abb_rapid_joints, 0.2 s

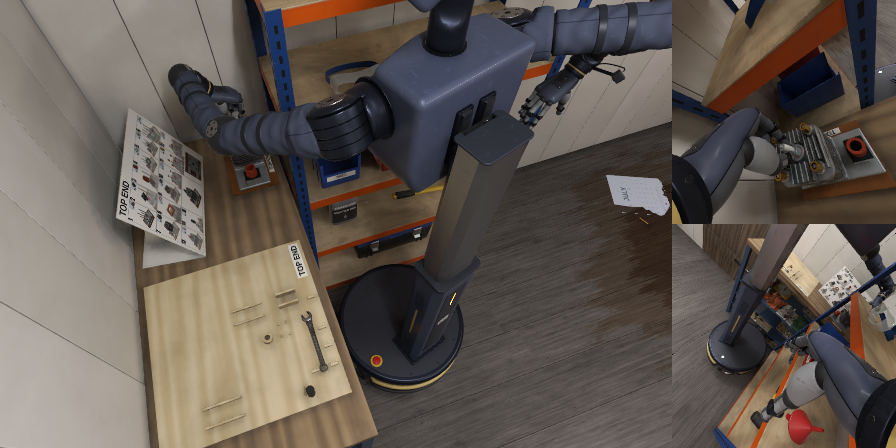R joints 72 143 -118 115 124 -70 -132, 17 -467 242, 0 0 -100, 13 99 0, 96, tips 15 -12 123, 21 106 124, 4 106 125, -13 107 122, -28 104 102. L joints 59 28 -47 43 89 -88 -93, 616 252 204, 0 0 -100, 11 99 0, 1, tips 16 -35 124, 16 -58 126, 7 -45 62, -10 -43 56, -22 -41 51. Torso joints 932. Base. Camera -417 558 1135, 47 -30 -83, -58 -81 -4
T_ROB_R: MoveAbsJ [72.0,142.9,-117.9,115.3,123.5,-69.7,-132.0], vmax, fine, tool0;
T_ROB_R: g_MoveTo 96.0;
T_ROB_R: Set_thumb [15.0,-12.0,123.1];
T_ROB_R: Set_index [21.1,105.7,124.2];
T_ROB_R: Set_middle [4.0,106.2,125.3];
T_ROB_R: Set_ring [-12.5,106.7,121.6];
T_ROB_R: Set_little [-28.1,104.4,102.2];
T_ROB_L: MoveAbsJ [58.9,28.0,-46.8,42.8,89.2,-87.8,-92.8], vmax, fine, tool0;
T_ROB_L: g_MoveTo 1.1;
T_ROB_L: Set_thumb [15.7,-35.3,124.2];
T_ROB_L: Set_index [15.9,-57.7,125.7];
T_ROB_L: Set_middle [6.7,-45.1,62.4];
T_ROB_L: Set_ring [-10.1,-43.4,55.5];
T_ROB_L: Set_little [-21.8,-41.5,50.8];
Set_torso [931.9];
Set_base [0.0,0.0,0.0];

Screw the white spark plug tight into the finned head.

T_ROB_R: MoveAbsJ [71.9,143.2,-117.9,115.5,123.5,-69.7,-132.1], vmax, fine, tool0;
T_ROB_R: Set_thumb [14.9,-11.9,123.1];
T_ROB_R: Set_index [21.1,105.6,124.3];
T_ROB_R: Set_middle [3.9,106.2,125.3];
T_ROB_R: Set_ring [-12.6,106.7,121.6];
T_ROB_L: MoveAbsJ [62.2,24.6,-48.4,35.0,88.5,-92.9,-103.3], vmax, fine, tool0;
T_ROB_L: g_MoveTo 0.0;
T_ROB_L: Set_thumb [16.2,-46.1,120.2];
T_ROB_L: Set_index [17.9,-45.9,121.7];
T_ROB_L: Set_middle [6.6,-45.1,62.2];
T_ROB_L: Set_ring [-10.2,-43.7,55.3];
T_ROB_L: Set_little [-21.4,-41.4,50.9];
